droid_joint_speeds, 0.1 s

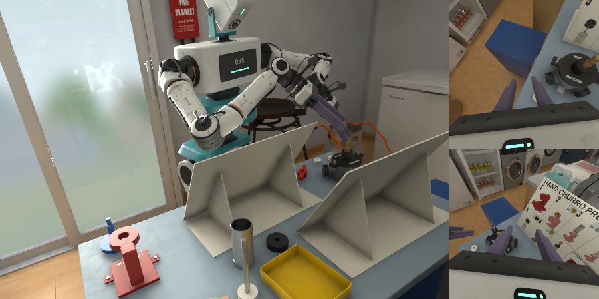R joints 62 20 -59 114 -145 85 45, 544 29 247, 66 37 -65, 49 -87 0, 64. L joints 66 60 -83 130 -139 86 89, 459 271 97, 49 16 -85, 31 -95 0, 42. Torso joints 383. Base. Camera 936 -824 574, -68 61 -41, 69 72 -8

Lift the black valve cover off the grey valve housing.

[-0.23, -0.23, -0.32, -0.16, -0.27, -0.28, -0.02, 0.50, -0.09, 0.38, -0.08, 0.26, -0.53, -0.46, -0.29, 0.67, 0.000, 0.000, 0.000, 0.00]
